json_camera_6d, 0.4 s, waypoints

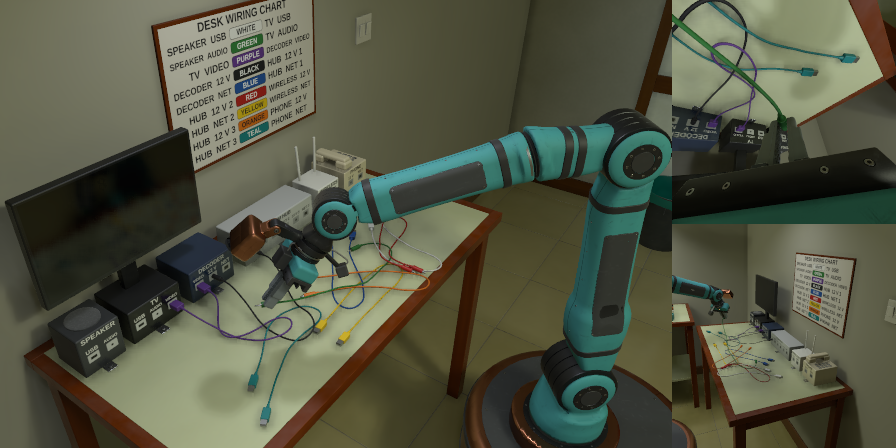R -132 150 1174, -58 76 30, 26 52 -81, 11. Base. Camera 915, 0 -84 -54
{"arm": {"position": [-0.132, 0.150, 1.174], "rotation": [0.772, 0.392, 0.501, 0.264, 0.518, -0.814], "gripper": 0.011}, "base": [0.000, 0.000, 0.000]}

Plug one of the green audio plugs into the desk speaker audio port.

{"arm": {"position": [-0.227, 0.212, 1.084], "rotation": [0.792, 0.474, 0.384, 0.087, 0.535, -0.840], "gripper": 0.000}, "base": [0.000, 0.000, 0.000]}
